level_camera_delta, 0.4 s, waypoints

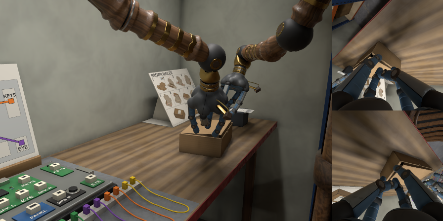R 277 285 1269, -32 90 -29, -61 -43 -66, 0, tips 0 26 160, 32 6 189, -1 36 188, -24 4 188. L 142 285 963, 4 90 44, -34 42 -84, 0, tips 0 -26 159, 32 -5 189, -1 -36 188, -32 -3 189. Base. Camera 401, 0 22 98, 100 -1 0

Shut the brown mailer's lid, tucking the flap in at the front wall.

R528534488511500528500t500502499i500500500m500504501r493500501 L528531489512500529500t500498500m500504500r500500500 B500500500
